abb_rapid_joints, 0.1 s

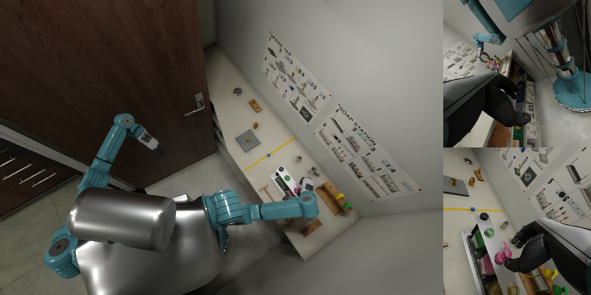R joints 0 6 102 110 32 -93 -50, 47 -624 1035, 2 -3 -100, 72 -69 3, 35, tips 15 22 124, 24 72 125, 6 72 125. L joints 57 1 -51 52 79 -98 -95, 431 4 1070, -2 -2 -100, 71 71 -3, 45, tips 16 -17 125, 24 -76 126, 6 -77 126. Torso joints 523. Base. Camera -44 -221 2169, 34 -8 -94, -28 -96 -2
T_ROB_R: MoveAbsJ [-0.5,6.1,102.2,110.3,32.3,-92.7,-50.0], vmax, fine, tool0;
T_ROB_R: g_MoveTo 35.4;
T_ROB_R: Set_thumb [15.5,21.6,124.2];
T_ROB_R: Set_index [24.2,71.8,125.0];
T_ROB_R: Set_middle [5.8,72.2,125.2];
T_ROB_L: MoveAbsJ [56.6,1.0,-50.6,51.7,79.0,-97.8,-94.6], vmax, fine, tool0;
T_ROB_L: g_MoveTo 44.5;
T_ROB_L: Set_thumb [15.6,-17.1,124.6];
T_ROB_L: Set_index [23.9,-76.4,125.7];
T_ROB_L: Set_middle [6.1,-76.8,125.7];
Set_torso [523.2];
Set_base [0.0,0.0,0.0];

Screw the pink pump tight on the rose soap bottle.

T_ROB_R: MoveAbsJ [-11.0,13.9,98.5,97.5,49.4,-100.3,-66.5], vmax, fine, tool0;
T_ROB_R: g_MoveTo 35.6;
T_ROB_R: Set_thumb [15.6,21.4,124.2];
T_ROB_L: MoveAbsJ [56.6,1.0,-50.6,51.8,79.0,-97.8,-94.5], vmax, fine, tool0;
T_ROB_L: g_MoveTo 44.3;
T_ROB_L: Set_thumb [15.5,-17.2,124.6];
T_ROB_L: Set_index [23.8,-76.4,125.6];
T_ROB_L: Set_middle [6.2,-76.8,125.7];
Set_base [0.1,-0.1,0.0];
